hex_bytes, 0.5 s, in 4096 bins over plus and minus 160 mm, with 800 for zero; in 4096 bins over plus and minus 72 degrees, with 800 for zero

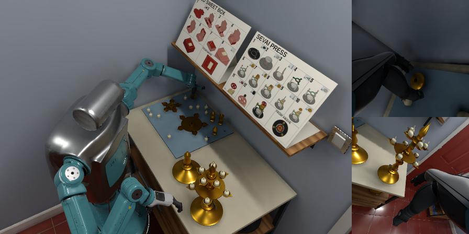R -54 1099 572, 0 100 0, 99 0 12, 96, tips 15 -12 123, 21 106 124, 4 106 125. L 111 1305 1527, -1 100 0, -17 0 -99, 66, tips 15 -6 124, 24 -87 126, 6 -88 125. Base. Camera 1347, 0 71 71, 100 1 0

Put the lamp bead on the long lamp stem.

8008008008008008000008008008008008008008008008008018018BF8008008004FE800800800800800800800800800800800800
